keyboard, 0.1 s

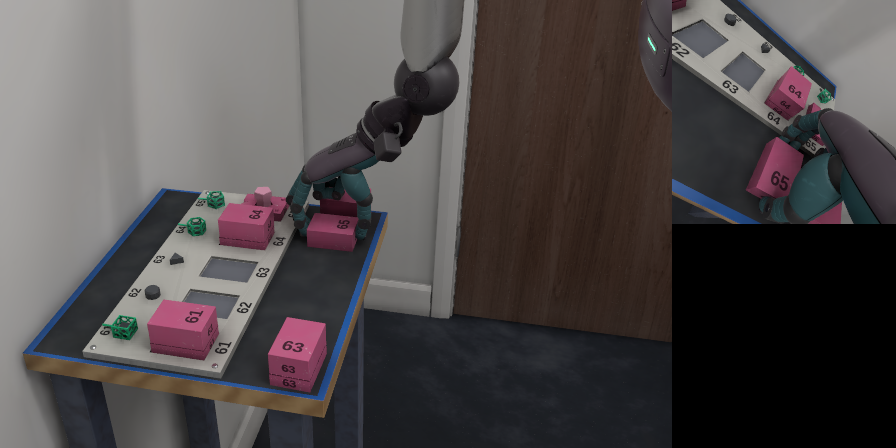R -13 560 886, 0 100 0, -97 0 23, 58, tips 15 9 124, 24 82 125, 6 82 125, -10 40 65, -21 39 58. Base. Camera 572, -1 53 85, 100 1 0

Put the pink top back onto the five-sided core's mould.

> x16 index 0 -2 0 middle 0 -2 0 ring 0 0 -2 little 1 0 -1
